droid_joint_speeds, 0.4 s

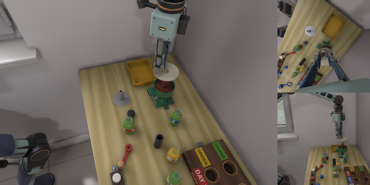R joints 8 52 11 63 -11 65 57, 669 -21 174, 1 -1 -100, 80 60 0, 23. Torso joints 301. Camera 393 -346 571, 32 52 -79, 88 -48 4

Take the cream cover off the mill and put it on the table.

[0.16, -0.64, 0.12, 1.12, -0.02, -0.47, 0.08, 0.99, -0.001]
